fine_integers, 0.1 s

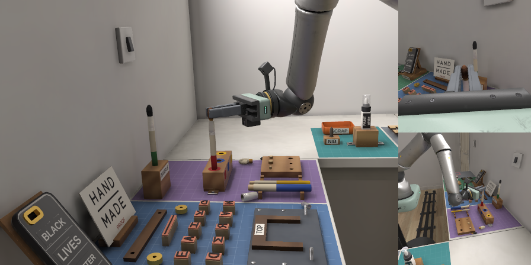R 595 -187 185, 88 48 -1, 48 -88 0, 12. Base. Camera 442 718 374, 20 -95 -25, -98 -19 -7
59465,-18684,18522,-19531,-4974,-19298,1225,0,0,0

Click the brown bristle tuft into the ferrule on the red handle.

59465,-18684,18222,-19526,-4970,-19296,0,0,-7,0
